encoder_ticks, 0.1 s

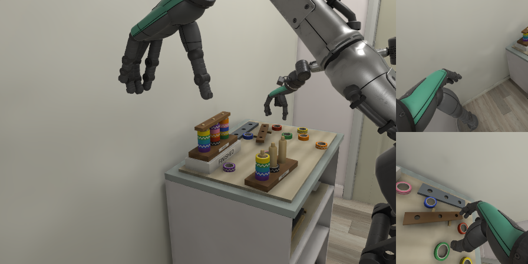R joints 83 73 -92 93 56 -51 54, 561 -429 101, 0 -1 -100, 94 -34 0, 68, tips 15 5 125, 24 88 126, 6 88 125, -10 40 66, -21 39 59. L joints 13 87 34 108 89 -95 16, 405 436 422, 0 0 -100, -100 0 0, 96, tips 15 12 123, 21 -106 124, 4 -106 125, -13 -107 122, -28 -104 102. Torso joints 276. Base. Camera 105 811 532, 53 -77 -36, -83 -55 -5
2993,2877,1006,3104,2680,1465,2660,68,15,5,125,24,88,126,6,88,125,-10,40,66,-21,39,59,2192,3035,2436,3274,3058,967,2230,96,15,12,123,21,-106,124,4,-106,125,-13,-107,122,-28,-104,102,276,0,0,2048

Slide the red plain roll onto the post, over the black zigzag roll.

2985,2850,989,2982,2727,1527,2596,68,15,5,125,24,88,126,6,88,125,-10,40,66,-21,39,59,2192,3037,2436,3273,3060,968,2230,96,15,12,123,21,-106,124,4,-106,125,-13,-107,122,-28,-104,102,276,0,0,2048
